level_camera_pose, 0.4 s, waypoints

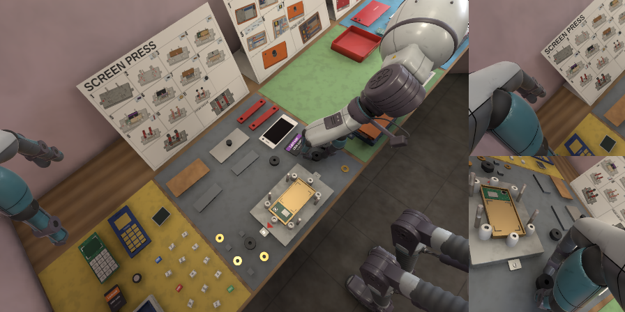R 173 625 331, 1 100 1, -100 1 1, 11, tips 21 35 153, 23 80 155, 9 54 85. L -314 323 127, 0 100 0, 43 0 -90, 119, tips 21 14 152, 30 -130 154, 6 -130 154. Camera 648, -9 88 47, 99 10 0
R543656333501600501400501501011t500500500i500500500m500500500 L421581282500600500543500410119t500500500i500500500m500500500

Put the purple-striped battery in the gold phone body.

R545652331501600501400501501000t501508498i501492498m500500495
